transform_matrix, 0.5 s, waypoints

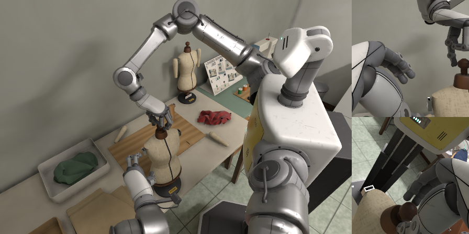R 474 -14 492, 0 1 -100, -99 14 0, 36, tips 14 24 135, 25 77 135, 7 77 135, -11 44 71. L 478 164 457, 15 -80 -59, -74 30 -60, 61, tips 12 -13 134, 25 -89 135, 7 -89 136, -11 -44 71. Base. Camera 260 516 1063, 19 -70 -69, -97 -24 -3
right matrix: -0.140 -0.990 -0.002 0.474 -0.990 0.140 0.005 -0.014 -0.005 0.003 -1.000 0.492; gripper: 0.036; thumb: 0.014 0.024 0.135; index: 0.025 0.077 0.135; middle: 0.007 0.077 0.135; ring: -0.011 0.044 0.071
left matrix: -0.649 -0.745 0.153 0.478 -0.527 0.297 -0.796 0.164 0.548 -0.597 -0.586 0.457; gripper: 0.061; thumb: 0.012 -0.013 0.134; index: 0.025 -0.089 0.135; middle: 0.007 -0.089 0.136; ring: -0.011 -0.044 0.071
base: 0.000 0.000 0.000

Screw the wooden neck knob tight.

right matrix: 0.828 -0.561 0.000 0.473 -0.561 -0.828 -0.001 -0.014 0.001 0.001 -1.000 0.493; thumb: 0.014 0.024 0.134; ring: -0.011 0.043 0.071
left matrix: -0.650 -0.745 0.152 0.477 -0.527 0.297 -0.796 0.164 0.548 -0.598 -0.585 0.458; thumb: 0.013 -0.012 0.133; middle: 0.006 -0.090 0.135; ring: -0.011 -0.044 0.072
